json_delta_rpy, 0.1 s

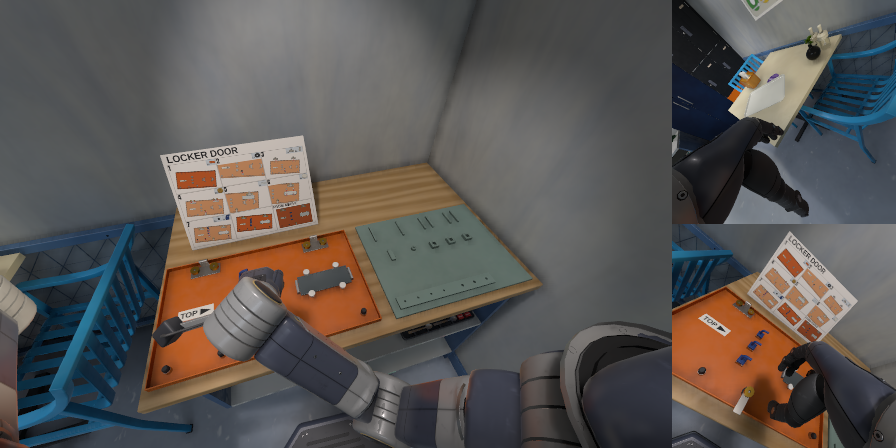R 360 88 181, 0 0 -100, 99 10 0, 46, tips 16 16 124, 24 77 126, 6 77 125, -10 40 66, -22 39 60. L 110 605 223, 0 0 -100, -43 -90 0, 96, tips 15 12 123, 21 -106 124, 4 -106 125, -13 -107 122, -28 -104 102. Base. Camera 111 -13 667, 67 -13 -73, -19 -98 0

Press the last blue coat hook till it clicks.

{"right": {"position": {"x": -2.9, "y": -3.4, "z": 3.2}}}
